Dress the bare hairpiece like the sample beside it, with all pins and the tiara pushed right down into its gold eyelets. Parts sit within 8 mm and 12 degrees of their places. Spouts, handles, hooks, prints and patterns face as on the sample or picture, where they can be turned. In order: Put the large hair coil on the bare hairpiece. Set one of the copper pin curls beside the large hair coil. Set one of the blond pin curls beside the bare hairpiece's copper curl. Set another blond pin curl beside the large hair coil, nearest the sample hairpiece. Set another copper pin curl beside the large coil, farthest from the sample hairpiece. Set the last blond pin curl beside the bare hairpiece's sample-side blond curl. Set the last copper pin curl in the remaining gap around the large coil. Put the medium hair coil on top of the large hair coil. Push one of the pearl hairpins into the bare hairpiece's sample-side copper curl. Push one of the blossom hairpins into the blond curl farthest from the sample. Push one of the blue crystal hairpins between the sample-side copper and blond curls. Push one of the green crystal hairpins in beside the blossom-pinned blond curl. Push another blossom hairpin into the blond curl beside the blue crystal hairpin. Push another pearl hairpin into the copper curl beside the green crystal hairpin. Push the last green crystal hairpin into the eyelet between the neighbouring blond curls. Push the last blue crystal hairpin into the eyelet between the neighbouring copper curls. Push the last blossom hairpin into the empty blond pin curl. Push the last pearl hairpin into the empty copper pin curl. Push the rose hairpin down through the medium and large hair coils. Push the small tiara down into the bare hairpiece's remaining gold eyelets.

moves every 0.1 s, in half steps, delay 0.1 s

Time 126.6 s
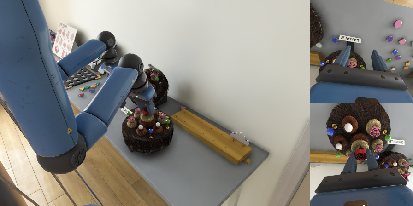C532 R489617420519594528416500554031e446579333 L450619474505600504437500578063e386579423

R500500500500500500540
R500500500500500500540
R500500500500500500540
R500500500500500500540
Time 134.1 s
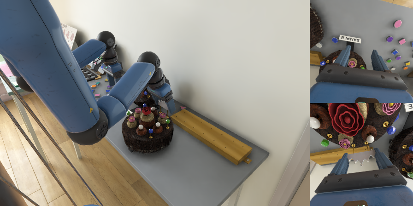C532 R507622434527593523437499578076e455577351 L450619474505600504437500578063e386579423

R501550498
R503548499
hold
R502532501
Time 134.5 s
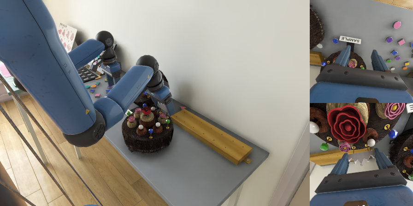C532 R507624434528593523437500578076e455577350 L449619473506600505437500578063e386579422

R502522501
hold
hold
R503510502496500502500
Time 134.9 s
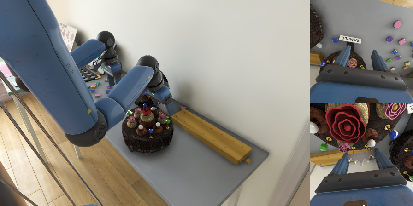C532 R507624434527593523437500578076e455577350 L449619474506600505437500578063e386579423

R503500502494500506500
R502496501
R502494501497500505500
hold
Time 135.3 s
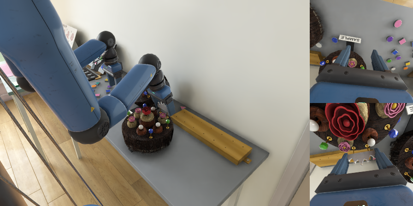C532 R507624434524595519437501577076e456576352 L450619475505600504437500578063e386579423

hold
hold
hold
R500506500
R500518500
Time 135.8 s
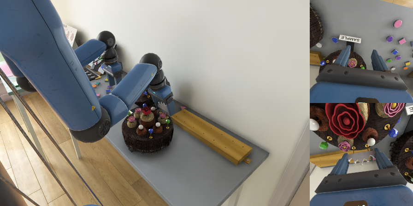C532 R507624434524595519437500577076e456576353 L450619474505600504437500578063e386579423

R501528498
R501538498
R501540498
R503536499
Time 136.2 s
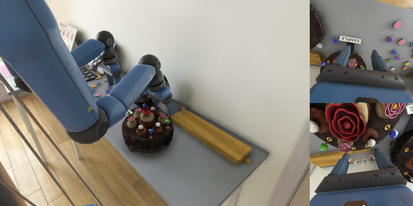C532 R507624434525594521437500578076e456576352 L449619473506600505437500578063e386579422

R503528499
R502520501
R502518501
hold
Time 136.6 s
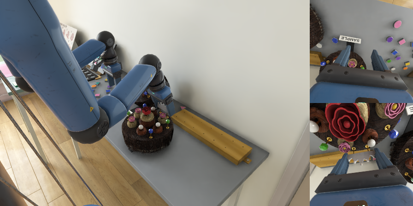C532 R507625434524595520437500578076e456576352 L449619474506600504437500578063e386579423

hold
R503508502
R503500502
R503492502
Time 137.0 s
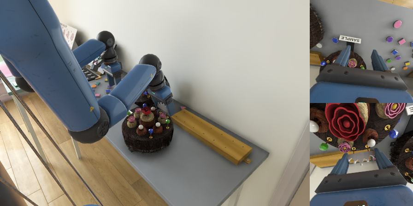C532 R507625434524595519437500578076e456576352 L450619474505600504437500578063e386579423

R502486501
R502480501
R502476501
hold
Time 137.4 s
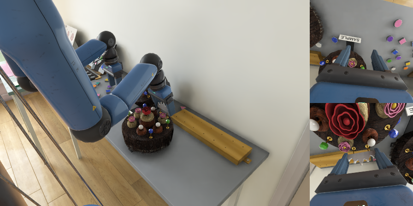C532 R507624434523596518437501577076e456576353 L450619475505600504437500578063e386579423

R502476501
hold
hold
R500486500
R500498500
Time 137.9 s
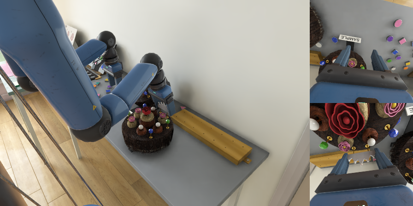C532 R507624434523596518437501577076e456576353 L450619475505600504437500578063e386579423

R500506500
R501516498
R501524498
R503532499
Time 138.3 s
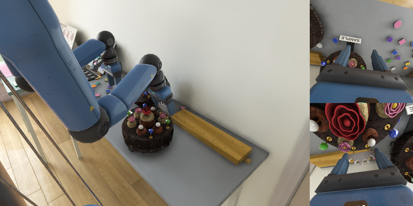C532 R507624434524595520437500578076e456576352 L449619474506600505437500578063e386579423

R502538501
R502544501
R503550499
R503552502
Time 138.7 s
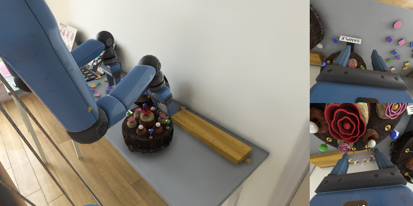C532 R507626434525595521437500578076e456576352 L449619473506600505437500578063e386579422

R503552502
R504548500
hold
R503538502
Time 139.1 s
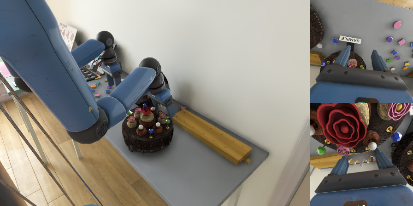C532 R507628434525595520437500578076e456576352 L449619473506600505437500578063e386579423

R502526501
R502514501
R502504501
R502494501
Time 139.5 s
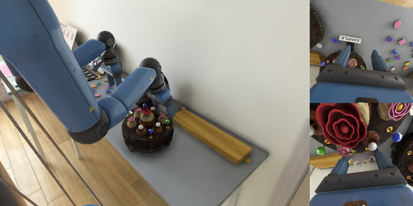C532 R507628434524595520437500578076e456577352 L450619474505600504437500578063e386579423

hold
R500492500
hold
hold
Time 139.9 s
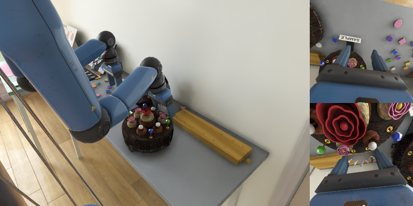C532 R507628434523595519437500577076e456576352 L450619474505600504437500578063e386579423

R498498499500500500500
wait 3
R500500500
hold
hold
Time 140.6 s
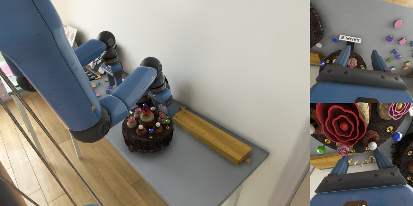C532 R507628434523595519437500577076e456576353 L450619474505600504437500578063e386579423

hold
R500500500500500500512
hold
hold
hold
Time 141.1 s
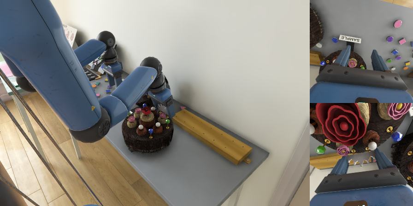C532 R507628434523595519437500577076e456576353 L450619474505600504437500578063e386579423

hold
hold
hold
R498490499 L493496496
R499472497503500499500 L483492490
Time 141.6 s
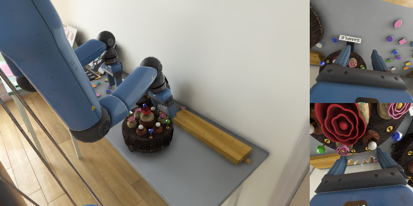C532 R507628434523595519437500577088e456576353 L450619474505600504437500578063e386579423

R501454494 L468488483
R504440486 L454484475
R513440463 L454484475
R522452432 L465488481
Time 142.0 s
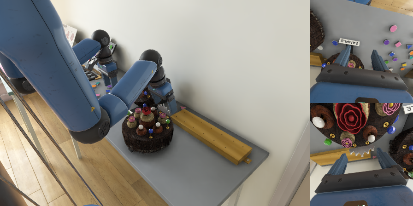C532 R507618433524595520437500577088e456576352 L443617471505600504437500578063e381579418

R527470411 L481494489
R531490402 L494498494
R533500398
R533502398
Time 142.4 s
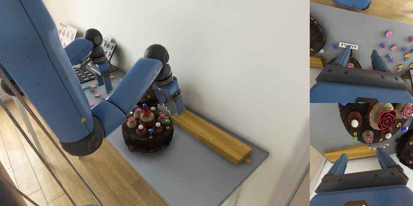C532 R513611415524595520437499577088e453578342 L438615468506600504437500578063e377579415

R532502400
R531500402
R530500404
R529502408
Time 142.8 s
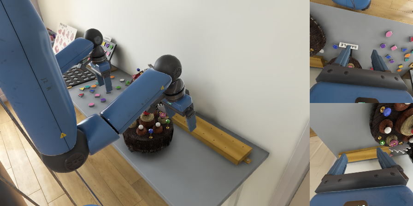C532 R521611390523595520436499577088e445579332 L438615468505600504437500578063e378579415

R522510432
R512520461
R505518484
hold
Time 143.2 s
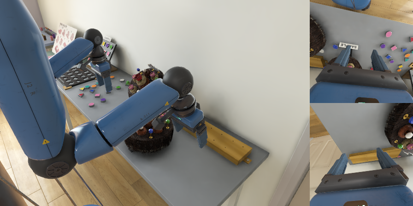C532 R524614377524595520437499577088e442579330 L439615468505600504437500578063e378579415

R500500500
R500500500
hold
hold
hold
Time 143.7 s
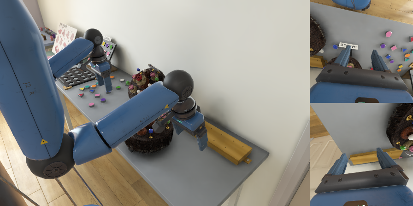C532 R525615377524595520437500577088e442579330 L438615468505600504437500578063e378579415

R502500501
hold
hold
hold
hold
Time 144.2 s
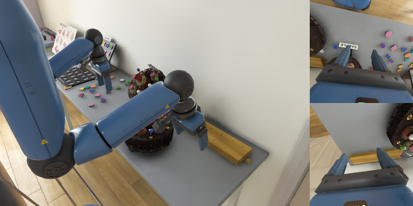C532 R525615377524595520437500577088e442579330 L438615468505600504437500578063e378579415

hold
hold
hold
hold
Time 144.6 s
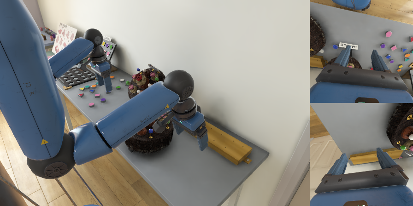C532 R525615377524595520437500577088e442579330 L438615468505600504437500578063e378579415

hold
hold
hold
hold
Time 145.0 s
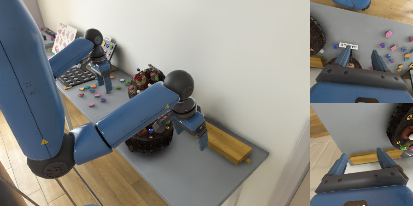C532 R525615377524595520437500577088e442579330 L438615468505600504437500578063e378579415

done
